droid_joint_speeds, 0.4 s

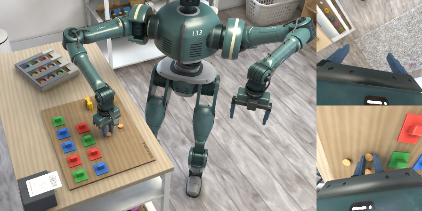R joints 97 45 -114 98 -88 70 -9, 473 -230 877, 0 0 -100, 86 -50 0, 23. L joints -33 129 36 100 121 -82 30, 441 327 1086, 0 0 -100, 0 100 0, 110. Torso joints 391. Base. Camera 1539 248 2092, -72 -18 -67, -26 97 2

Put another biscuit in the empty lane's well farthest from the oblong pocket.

[0.15, 0.12, 0.06, 0.11, 0.08, 0.16, -0.03, 0.82, 0.00, 0.00, 0.00, 0.01, 0.00, 0.00, 0.00, 0.00, 0.000, 0.000, 0.000, 0.000]
